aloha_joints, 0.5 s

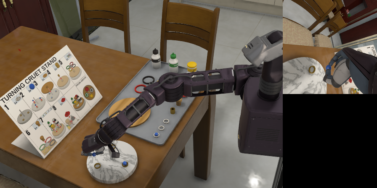R joints 90 -8 -98 50 55 -69 43, 642 102 881, 11 -32 -94, 95 32 1, 5, tips 14 26 90, 15 50 92, 6 38 56, -8 35 50, -18 34 45. Torso joints 570. Base. Camera 196 894 1901, 22 -73 -65, -97 -21 -9
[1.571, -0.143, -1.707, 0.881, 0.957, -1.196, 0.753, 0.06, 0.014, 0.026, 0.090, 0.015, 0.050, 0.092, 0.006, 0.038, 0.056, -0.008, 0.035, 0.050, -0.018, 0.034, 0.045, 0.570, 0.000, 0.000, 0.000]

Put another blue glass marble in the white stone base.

[1.440, -0.155, -1.678, 0.830, 0.825, -1.145, 0.765, 0.00, 0.015, 0.029, 0.089, 0.015, 0.047, 0.090, 0.006, 0.037, 0.056, -0.008, 0.035, 0.050, -0.018, 0.034, 0.045, 0.570, 0.000, 0.000, 0.000]
